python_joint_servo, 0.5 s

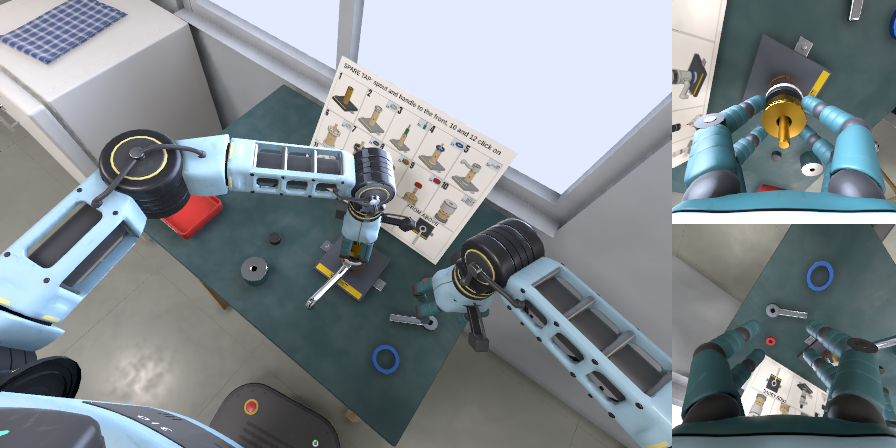R joints 118 53 -117 113 -77 80 117, 438 -212 171, 0 0 -100, -46 89 0, 46, tips 19 -32 131, 19 31 131, -19 31 131, -19 -31 131. L joints 93 5 -100 68 -84 82 -105, 511 -26 115, 0 0 -100, -98 -22 0, 36, tips 19 26 131, 19 -26 131, -19 -25 131, -19 24 131. Torso joints 718. Base. Camera 193 -96 757, 46 17 -87, 43 -90 5
right.servo_j([2.056, 0.930, -2.047, 1.979, -1.344, 1.389, 2.050])
right.gripper.move(0.046)
right.move_thumb(0.019, -0.032, 0.131)
right.move_index(0.019, 0.031, 0.131)
right.move_middle(-0.019, 0.031, 0.131)
right.move_ring(-0.019, -0.031, 0.131)
left.servo_j([1.618, 0.082, -1.741, 1.187, -1.461, 1.432, -1.826])
left.gripper.move(0.036)
left.move_thumb(0.019, 0.026, 0.131)
left.move_index(0.019, -0.026, 0.131)
left.move_middle(-0.019, -0.025, 0.131)
left.move_ring(-0.019, 0.024, 0.131)
torso.move(0.718)
base.move(0.000, 0.000, 0.000)

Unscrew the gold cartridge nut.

right.gripper.move(0.047)
right.move_middle(-0.019, 0.031, 0.130)
left.servo_j([1.598, 0.082, -1.712, 1.180, -1.487, 1.452, -2.796])
left.move_middle(-0.019, -0.026, 0.131)
left.move_ring(-0.019, 0.026, 0.131)
